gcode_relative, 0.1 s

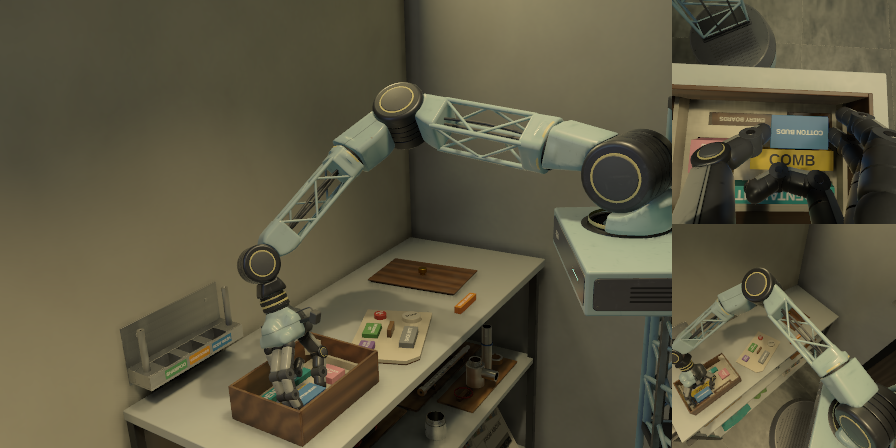R 684 52 64, -36 22 -91, 47 88 2, 74, tips 0 -29 176, 30 76 178, 0 69 178, -30 -25 119. Camera 395 1313 838, 16 -94 -31, -99 -14 -6

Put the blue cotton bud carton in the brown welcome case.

G91 G1 X0.1 Y0.1 Z-1.5 A0.0 B0.0 C0.0 S59.1
